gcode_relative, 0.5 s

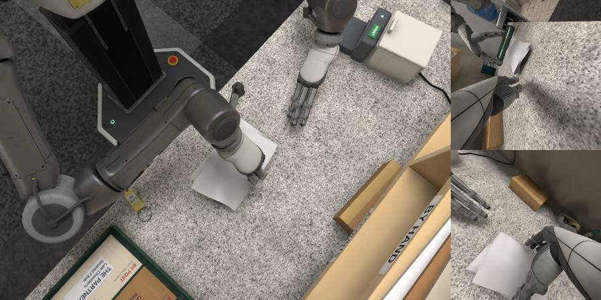R 517 -73 96, -27 -2 -96, 96 6 -27, 104, tips 9 -10 133, 25 111 135, 6 113 135, -11 113 131. L 562 205 37, 48 7 -87, -3 100 6, 38, tips 31 -105 101, 28 -152 108, 5 -165 110, -19 -157 105. Camera 623 -233 953, -15 17 -97, 75 66 -1

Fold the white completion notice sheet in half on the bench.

T1 G91 G1 X5.9 Y-24.5 Z-16.6 A-0.4 B2.2 C0.1 S103.7
T2 G91 G1 X-0.2 Y-0.2 Z0.1 A0.0 B0.0 C0.0 S37.9
